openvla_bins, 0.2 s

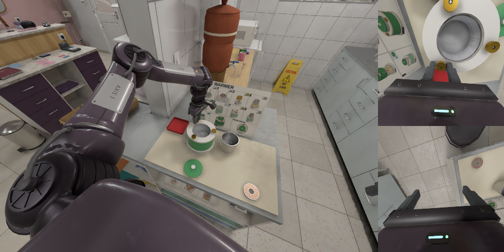R 517 189 303, 0 67 74, -83 -41 37, 110. L 47 -36 763, 0 67 75, -61 59 -53, 31. Base. Head 34 48. Camera 689, 0 -67 -74

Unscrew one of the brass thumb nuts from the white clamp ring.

128 128 128 128 128 128 255 128 128 128 128 108 106 38 128 128 128 128 128
